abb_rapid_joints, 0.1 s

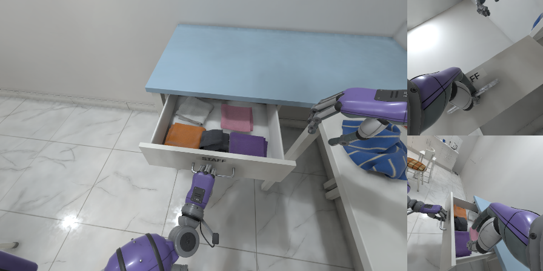R joints 111 85 -84 126 108 -45 -28, 420 -210 972, 9 15 -98, 49 85 18, 30, tips 15 24 124, 21 69 125, 4 70 125, -12 70 121. L joints 18 19 -49 94 -108 -45 118, 414 18 714, 80 -14 -58, -57 9 -82, 0, tips 15 -44 123, 20 -52 125, 4 -48 123, -11 -44 120. Torso joints 397. Base. Head 9 54. Camera 169 11 1266, 58 9 -81, 15 -99 0
T_ROB_R: MoveAbsJ [110.9,85.3,-84.3,125.9,108.1,-44.9,-27.8], vmax, fine, tool0;
T_ROB_R: g_MoveTo 29.9;
T_ROB_R: Set_thumb [15.4,24.3,124.3];
T_ROB_R: Set_index [20.9,69.0,125.2];
T_ROB_R: Set_middle [4.3,69.5,125.1];
T_ROB_R: Set_ring [-12.4,69.6,121.4];
T_ROB_L: MoveAbsJ [17.6,18.9,-49.2,93.5,-108.4,-45.0,118.5], vmax, fine, tool0;
T_ROB_L: g_MoveTo 0.0;
T_ROB_L: Set_thumb [15.0,-44.4,122.5];
T_ROB_L: Set_index [20.1,-51.9,124.8];
T_ROB_L: Set_middle [4.4,-47.8,122.8];
T_ROB_L: Set_ring [-11.3,-44.1,119.6];
Set_torso [396.7];
Set_base [0.0,0.0,0.0];
Set_head [8.6,54.3];

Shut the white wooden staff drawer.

T_ROB_R: MoveAbsJ [110.9,85.2,-84.3,125.8,108.2,-44.9,-27.9], vmax, fine, tool0;
T_ROB_R: g_MoveTo 30.1;
T_ROB_R: Set_thumb [15.3,24.4,124.3];
T_ROB_R: Set_middle [3.8,69.9,125.6];
T_ROB_R: Set_ring [-12.9,68.8,122.0];
T_ROB_L: MoveAbsJ [20.0,18.1,-48.0,92.5,-106.6,-43.0,117.9], vmax, fine, tool0;
T_ROB_L: Set_thumb [17.0,-59.4,115.5];
T_ROB_L: Set_index [20.1,-41.9,120.3];
T_ROB_L: Set_middle [4.4,-47.3,122.3];
T_ROB_L: Set_ring [-12.3,-45.6,120.6];
Set_base [0.1,0.0,0.0];
